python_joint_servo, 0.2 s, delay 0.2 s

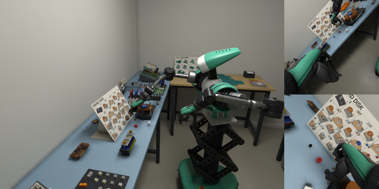R joints 109 11 -106 74 70 -63 68, 626 38 93, -1 0 -100, 100 6 -1, 35, tips 16 9 119, 16 75 107, 6 43 74, -10 40 66, -22 39 59. L joints 81 121 -55 125 123 -67 -23, 331 399 221, -1 0 -100, -86 50 1, 38, tips 15 -10 125, 15 -83 126, 6 -43 74, -10 -40 66, -22 -39 59. Torso joints 233. Base. Camera 591 1297 762, -1 -93 -37, -100 2 -2
right.servo_j([1.896, 0.198, -1.843, 1.294, 1.221, -1.092, 1.183])
right.gripper.move(0.035)
right.move_thumb(0.016, 0.009, 0.119)
right.move_index(0.016, 0.075, 0.107)
right.move_middle(0.006, 0.043, 0.074)
right.move_ring(-0.010, 0.040, 0.066)
right.move_little(-0.022, 0.039, 0.059)
left.servo_j([1.406, 2.117, -0.959, 2.185, 2.147, -1.171, -0.407])
left.gripper.move(0.038)
left.move_thumb(0.015, -0.010, 0.125)
left.move_index(0.015, -0.083, 0.126)
left.move_middle(0.006, -0.043, 0.074)
left.move_ring(-0.010, -0.040, 0.066)
left.move_little(-0.022, -0.039, 0.059)
torso.move(0.233)
base.move(0.000, 0.000, 0.000)

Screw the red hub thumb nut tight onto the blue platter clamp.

right.servo_j([1.779, 0.079, -1.885, 1.150, 1.127, -1.049, 1.283])
right.gripper.move(0.027)
right.move_thumb(0.015, 0.016, 0.111)
right.move_index(0.016, 0.070, 0.107)
right.move_middle(0.006, 0.043, 0.071)
right.move_ring(-0.010, 0.040, 0.064)
right.move_little(-0.021, 0.040, 0.057)
left.servo_j([1.406, 2.118, -0.960, 2.185, 2.149, -1.171, -0.408])
left.gripper.move(0.039)
left.move_index(0.015, -0.084, 0.126)
left.move_middle(0.006, -0.044, 0.074)
left.move_little(-0.021, -0.039, 0.060)
